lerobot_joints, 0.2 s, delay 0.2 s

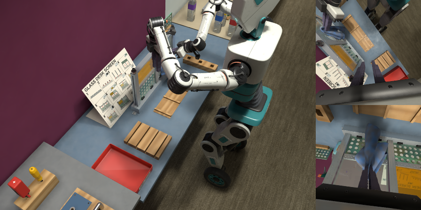R joints 99 12 -113 113 -143 85 114, 538 -11 950, 81 -1 -58, 1 100 -1, 5. L joints 121 53 -95 95 111 -108 -75, 439 290 1120, 0 0 -100, -87 50 0, 26. Torso joints 353. Base. Camera -98 1227 2108, 32 -56 -77, -87 -49 -1
{"right_j1.pos": 98.6, "right_j2.pos": 11.5, "right_j3.pos": -112.8, "right_j4.pos": 112.6, "right_j5.pos": -143.3, "right_j6.pos": 84.8, "right_j7.pos": 113.6, "right_grip.pos": 4, "left_j1.pos": 121.1, "left_j2.pos": 52.9, "left_j3.pos": -95.3, "left_j4.pos": 95.3, "left_j5.pos": 110.8, "left_j6.pos": -107.5, "left_j7.pos": -75.3, "left_grip.pos": 20, "t1.pos": 353.3, "forward.pos": 0.0, "left.pos": 0.0, "turn_left.pos": 0.0}

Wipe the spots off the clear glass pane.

{"right_j1.pos": 97.0, "right_j2.pos": 10.0, "right_j3.pos": -112.2, "right_j4.pos": 110.3, "right_j5.pos": -144.7, "right_j6.pos": 84.8, "right_j7.pos": 113.4, "right_grip.pos": 0, "left_j1.pos": 121.2, "left_j2.pos": 52.5, "left_j3.pos": -95.3, "left_j4.pos": 95.0, "left_j5.pos": 110.9, "left_j6.pos": -107.6, "left_j7.pos": -75.2, "left_grip.pos": 20, "t1.pos": 352.5, "forward.pos": -0.2, "left.pos": 0.0, "turn_left.pos": 0.0}
